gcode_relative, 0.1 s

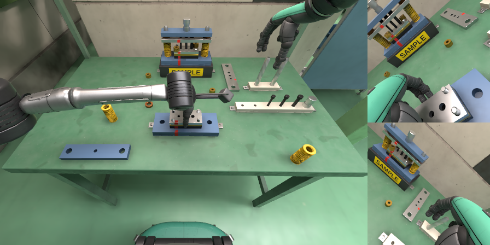R 548 -237 238, 0 0 -100, 99 12 0, 75, tips 16 3 124, 23 92 126, 6 94 126, -10 40 66, -22 39 59. L 482 -7 59, 0 1 -100, -100 1 0, 56, tips 14 -10 124, 24 -81 125, 6 -81 125, -10 -42 56, -22 -41 51. Base. Head 0 44. Camera 139 0 459, 62 0 -79, 0 -100 0

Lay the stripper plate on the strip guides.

T1 G91 G1 X10.6 Y21.2 Z-12.3 A-0.1 B0.2 C3.5 S53.6
T1 M100 (thumb) -1.0 5.4 0.0
T1 M100 (index) 0.0 -2.1 0.1
T1 M100 (middle) 0.0 -3.8 0.0
T2 G91 G1 X0.0 Y-0.1 Z1.4 A0.0 B0.0 C0.0 S59.5
T2 M100 (thumb) 0.0 1.4 0.0
